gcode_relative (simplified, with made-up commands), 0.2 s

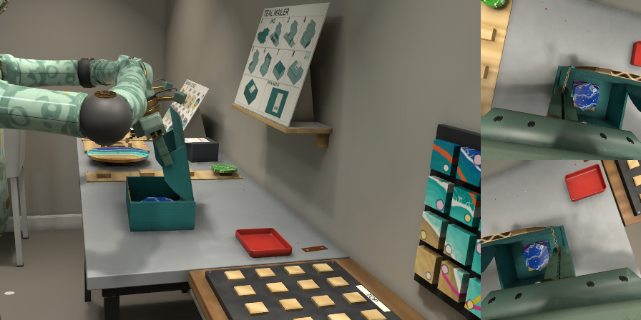R 518 -110 176, 39 -3 -92, -9 -100 0, 2. L 530 101 176, 39 -2 -92, -4 -100 0, 2. Base. Camera 293 -1300 468, 32 92 -23, 95 -31 7

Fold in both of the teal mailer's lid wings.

T1 G91 G1 X-18.9 Y3.5 Z-17.8 A0.4 B-10.7 C-2.7 S0.0
T2 G91 G1 X-18.5 Y-0.5 Z-18.4 A-1.6 B-10.4 C2.7 S0.0
